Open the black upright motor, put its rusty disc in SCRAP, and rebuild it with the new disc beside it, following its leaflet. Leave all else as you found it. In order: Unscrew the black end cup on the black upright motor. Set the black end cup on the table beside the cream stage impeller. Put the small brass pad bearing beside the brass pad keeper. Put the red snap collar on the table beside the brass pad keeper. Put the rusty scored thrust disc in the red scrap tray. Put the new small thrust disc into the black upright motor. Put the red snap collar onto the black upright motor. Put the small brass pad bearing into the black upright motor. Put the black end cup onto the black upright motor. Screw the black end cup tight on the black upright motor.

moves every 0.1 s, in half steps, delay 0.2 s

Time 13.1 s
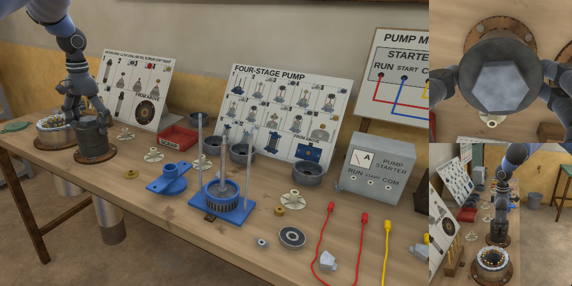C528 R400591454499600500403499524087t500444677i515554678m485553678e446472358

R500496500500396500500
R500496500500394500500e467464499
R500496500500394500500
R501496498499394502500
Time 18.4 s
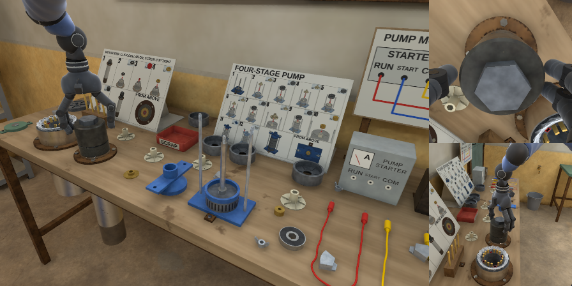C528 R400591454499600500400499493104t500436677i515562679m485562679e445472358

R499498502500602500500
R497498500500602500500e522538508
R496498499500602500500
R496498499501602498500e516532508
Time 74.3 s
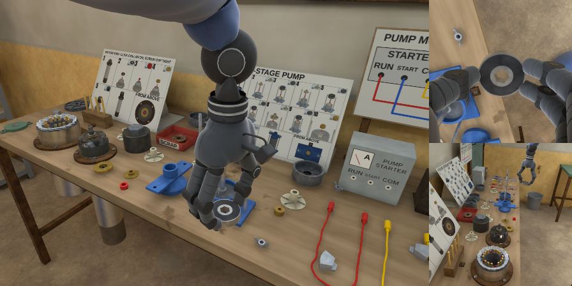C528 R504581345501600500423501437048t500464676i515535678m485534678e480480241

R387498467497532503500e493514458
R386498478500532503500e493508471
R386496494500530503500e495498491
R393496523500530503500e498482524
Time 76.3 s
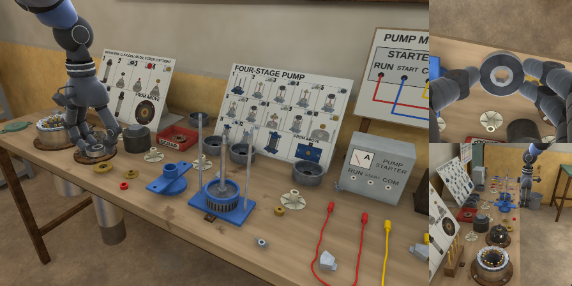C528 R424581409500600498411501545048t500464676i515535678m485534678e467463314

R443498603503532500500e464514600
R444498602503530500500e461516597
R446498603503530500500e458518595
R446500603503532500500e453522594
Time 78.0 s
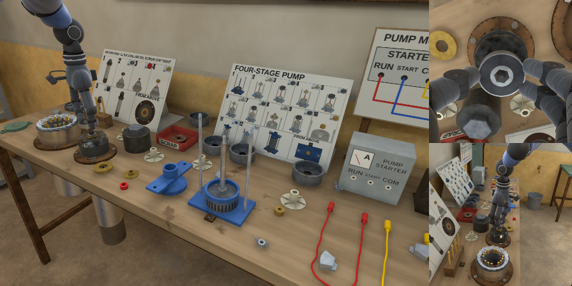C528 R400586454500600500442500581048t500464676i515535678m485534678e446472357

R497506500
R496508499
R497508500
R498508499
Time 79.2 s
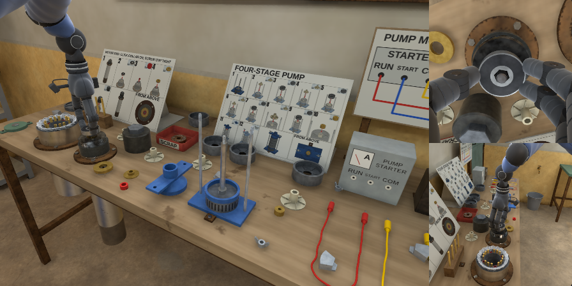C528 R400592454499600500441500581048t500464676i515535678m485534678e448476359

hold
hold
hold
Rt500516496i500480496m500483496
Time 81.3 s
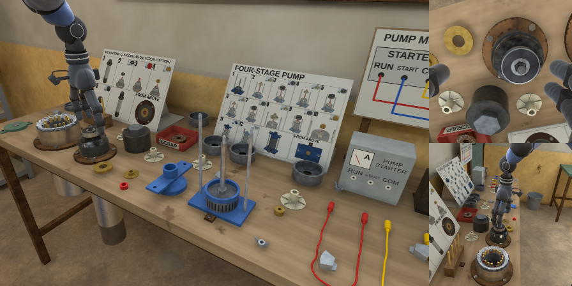C528 R407583445500600500431500573115t500428677i515565678m485565678e451469348

R545494436500478500500t500508500i500489500m500488500
R548498436497478500500t500509500i500489500m500488499
R548498436497478500500t500509500i500488495m500488493
R549498434498478499500t500509500i500488490m500488488e531494432
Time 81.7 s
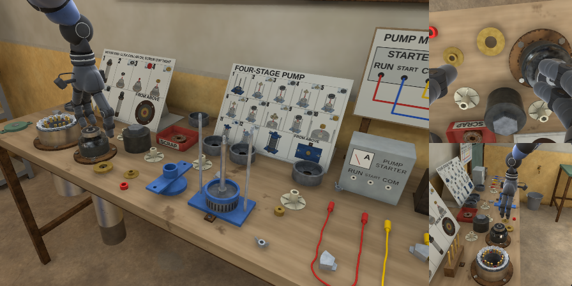C528 R417582433500600500420500561091t500438677i515552678m485550678e459466335

R549502431500478500500t500509500i500487484m500487484e530494429
R549508431500478500500t500509499i500489487m500489489
R549516431498478499500t500512491i500490492m500491494
R544534438497478500500t500512486i500497497m500498498
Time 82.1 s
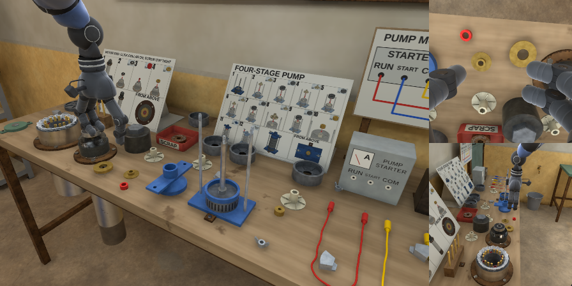C528 R428583419500600501412499547062t500449677i515534663m485533662e466465319

R538558448497478500500t500512484i500496499m500497499e533530463
R527580465498482499500t500510490m500498500e531540487
R512594482498486499500t500508495e529548511
R502592494500492500500t500499504i500498500m500498500e528552523
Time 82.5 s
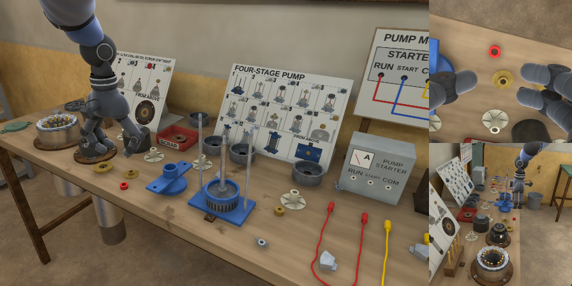C528 R437595408500600500406500533041t500466660i515529660m485529660e473470312

R500578497t500501503i500493498m500494498e522546521
R497550497t500499499i500499500m500501500
R494522498501500498500t500502497m500502501
R496502499t500503498i500503501m500503501
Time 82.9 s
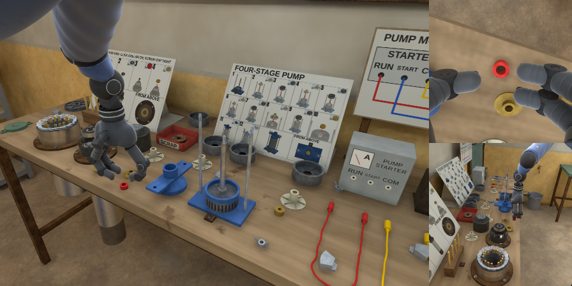C528 R438610407499600499404500529035t500467662i515525659m485525659e476477315

hold
hold
R500500500
R500504500
R500508500
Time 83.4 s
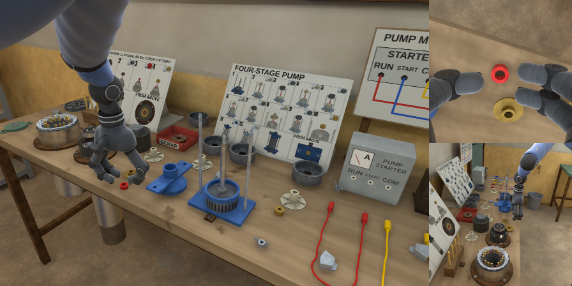C528 R438612407500600500404500529035t500471659i515527660m485528660e477479316

R499508502
R497508500
R497508500
R497508500
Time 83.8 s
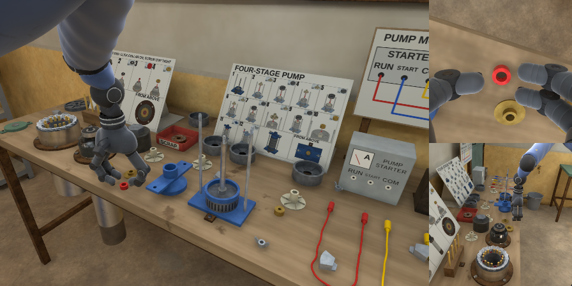C528 R438614407500600500404500529035t500471659i515527660m485528660e477480317

R497504500
hold
R497498500
hold
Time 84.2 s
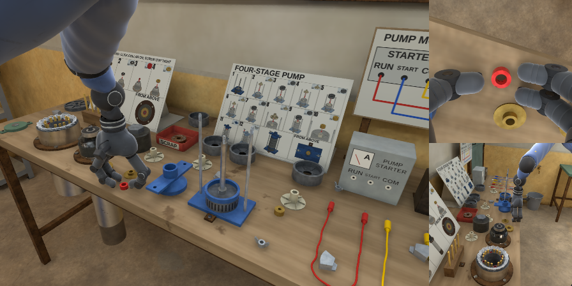C528 R438616407500600500404500529035t500471659i515527660m485528660e478482317

hold
R498498499t500506500i500495500m500495500
hold
Ri500495500m500495500
Rt500503500i500495500m500495500
Ri500495500m500495500
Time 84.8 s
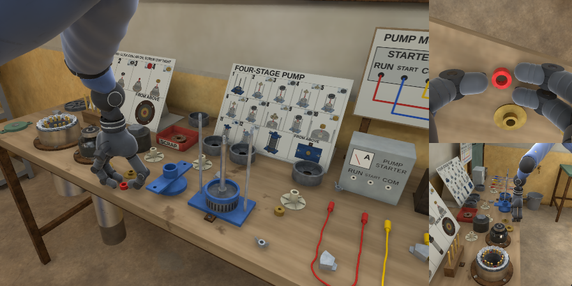C528 R438616407500600500404500529025t500476659i515523660m485523660e478482317

Rt500503500i500495500m500495500
Rt500503500i500495500m500495500
Rt500504500i500495500m500495500
Rt500504499i500495500m500495500
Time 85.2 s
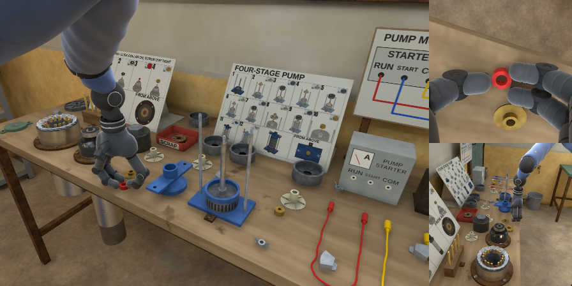C528 R438616407500600500404500529016t500479659i515517660m485517660e478482317

Rt500504499i500495500m500495500
Rt500504497i500496498m500496498
Rt500510494i500492495m500491495
Rt500516489i500487491m500487491
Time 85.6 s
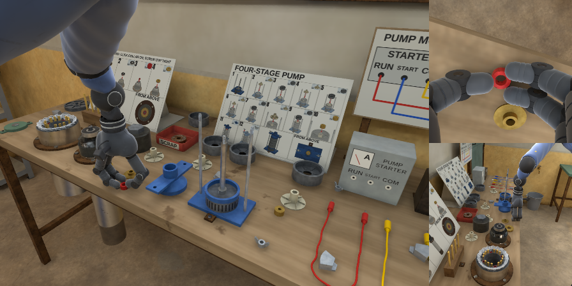C528 R438616407500600500404500529011t500481659i515514661m485514661e478482317

hold
R497494500t500518489i500485491m500484491
R497482500
R497466500
R497446500e490472484
R497428500e484460479
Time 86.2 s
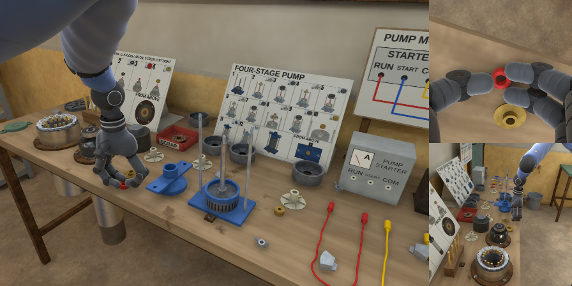C528 R438615407500600500404500529011t500481659i515514660m485515661e478481317

R493406505500502500500e478452477
R486400514500506500500e472454487
R472404534498510499500e464456512
R456424557497512500500e460466542
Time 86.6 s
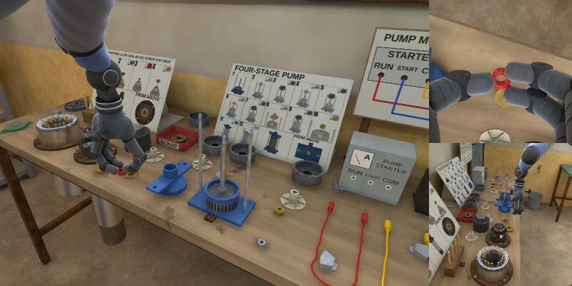C528 R437598407500600500405500530010t500481659i515514660m485514661e473470311

R440452575499512502500e460480571
R434478583500512500500e461494585
R431492586500512500500e460504592
R430496588500512500500e459510593
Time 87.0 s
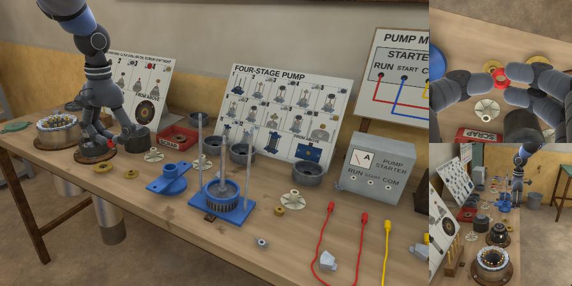C528 R428584419500600500408500538010t500481659i515514660m485514661e463464324

R430498588501512498500e456512591
R430500588501512498500e454514587
R430500585503512500500e453516585
R435502579503510500500e455516577
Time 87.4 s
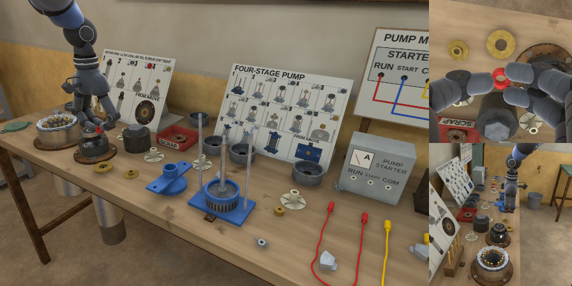C528 R414584437500600499411501546010t500481659i515514660m485514661e453466343

R448508563503508500500
R464514543502506501500
R483516520
R495514506
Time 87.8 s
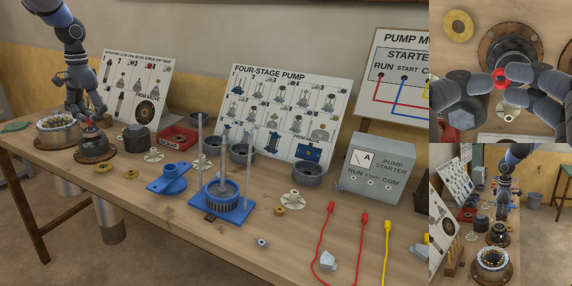C528 R401586452500600499415500552010t500481659i515514660m485514661e444469356

R498508499
hold
hold
hold
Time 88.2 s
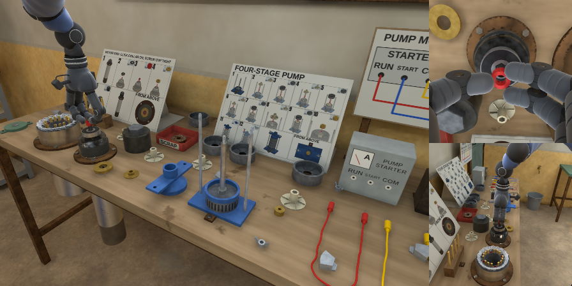C528 R400588454499600500415500553010t500481659i515514660m485514661e445471357

hold
R497500500
R494504501
R494506501
R497508500
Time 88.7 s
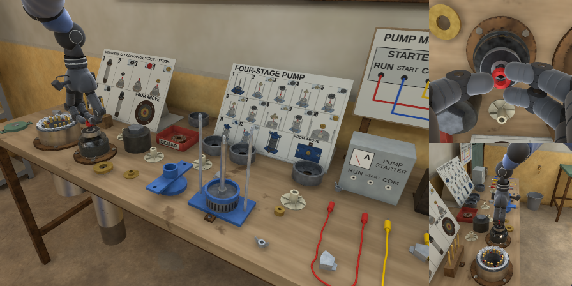C528 R400589454499600500415500553010t500481659i515514660m485514661e445471357

R499508502
R497508500
R497506500
R497504500
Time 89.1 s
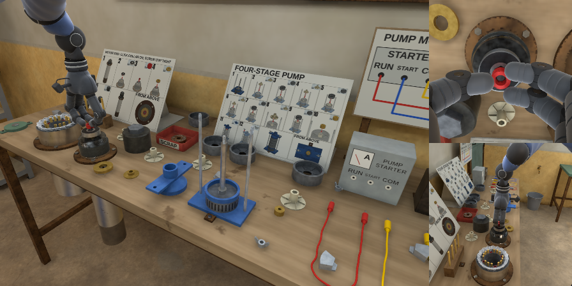C528 R400591454499600500415500553010t500481659i515514660m485514661e445472358

R497502500
hold
hold
hold
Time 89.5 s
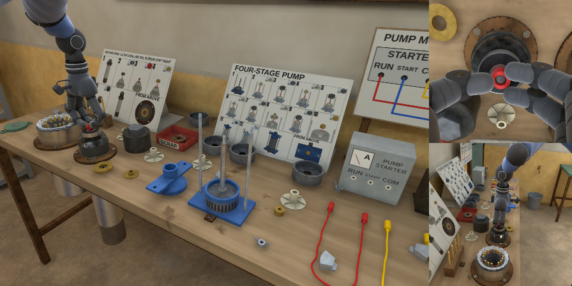C528 R400592454499600500415500553010t500481659i515514660m485514661e446473359

R497504500
R497512500
R497516500
R497520500
R497520500
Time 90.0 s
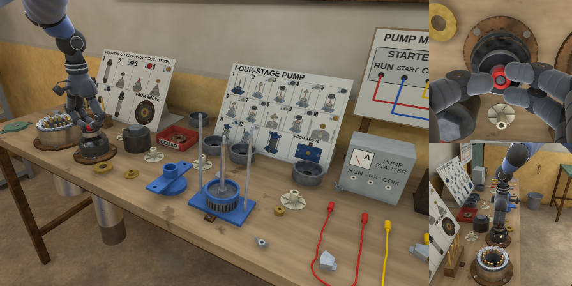C528 R400592454499600500415500553011t500481659i515514660m485514661e446473359

R497516500
R497510500e496502505
R497502500
R497496500
R497490500
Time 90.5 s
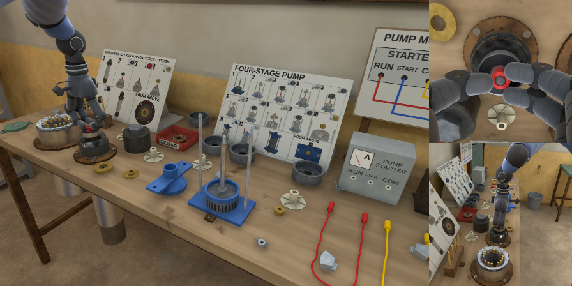C528 R400593454499600500415500553011t500481659i515513660m485514660e446473359

hold
hold
hold
Rt500510495i500488495m500488495
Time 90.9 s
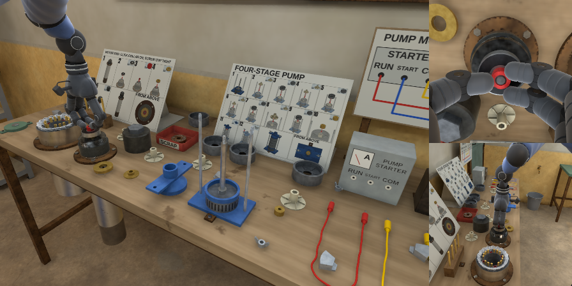C528 R400593454499600500415500553010t500481659i515513661m485514661e445472359

Rt500498509i500506510m500505510
Rt500469521i500540521m500540521
Rt500437518i500559520m500558520
Rt500440509i500559507m500556508
Rt500461498i500543496m500543496
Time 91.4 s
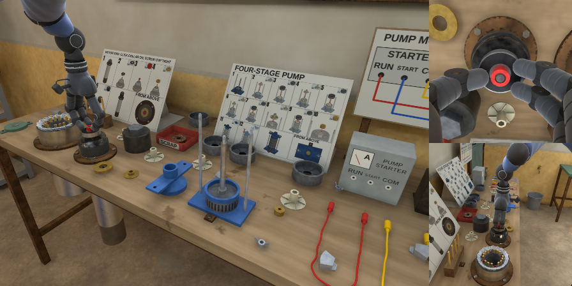C528 R400590454499600500415499553072t500452680i515546682m485546682e445471358

Ri500524494m500524494
Rt500492497m500513496
Rt500496499
Rt500497499
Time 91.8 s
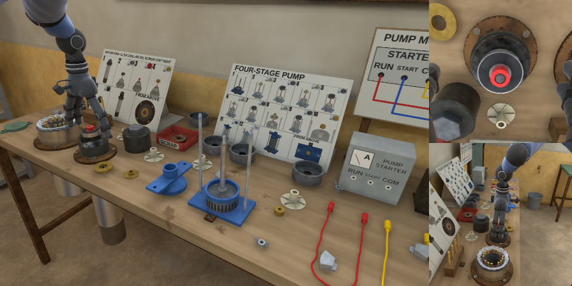C528 R400592454499600500415500553152t500413679i515588679m485587679e445472358

Ri500499500m500499500
R497488500t500508499i500490500m500491500
R497472500t500511499i500487500m500488500
R501466493500494500500t500510499i500488500m500489499
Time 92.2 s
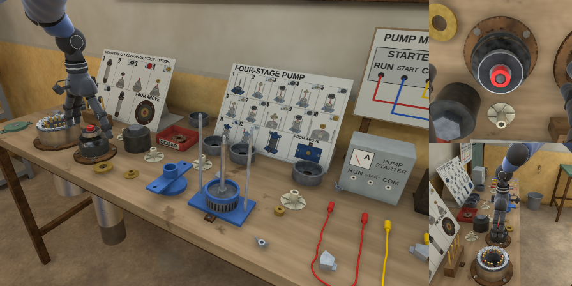C528 R400591454499600500415500553152t500412677i515587678m485587679e445472358

R507470482500482500500t500508500i500488500m500490500
R512474476498468499500t500507500i500488500m500489500
R515474473498456499500t500506500i500488500m500488500
R517480464500450500500t500506500i500488500m500489500e504470464
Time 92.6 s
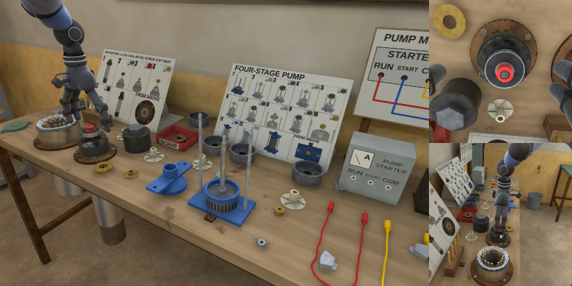C528 R402585451500600500409500542124t500425677i515570678m485572678e445467354

R525488454500446500500t500507500i500488500m500489500e513472453
R532498443500446500500t500508500i500488500m500488500e521478450
R533510442499446502500t500509500i500488500m500488500e525486451
R533524442499448502500t500509500i500489500m500488500
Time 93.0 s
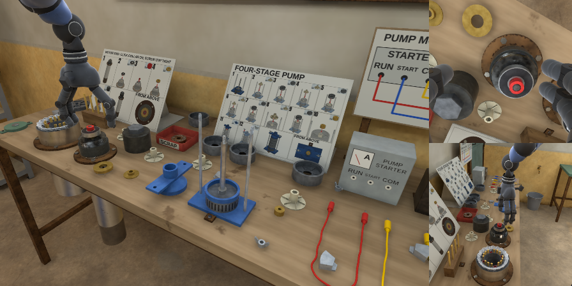C528 R406583443500600500400500510104t500432677i515557678m485559678e446462347

R530540445498448499500t500509500i500495500m500490500
R524560455498448499500t500509500i500496500m500495500
R514582470500452500500t500509500m500497500
R504588485500466500500t500511500e519540521
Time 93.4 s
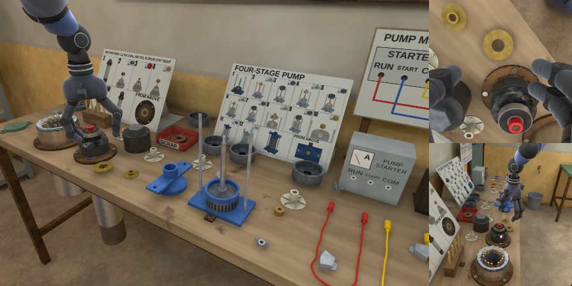C528 R414589432500600500404500472081t500443677i515546678m485546678e452460337

R499576494t500503500i500496500m500495500e512536526
R496546499t500511498i500489498m500488498
R497518500500500500500t500504499i500497499m500497499
R498500499t500501500i500503500m500504500
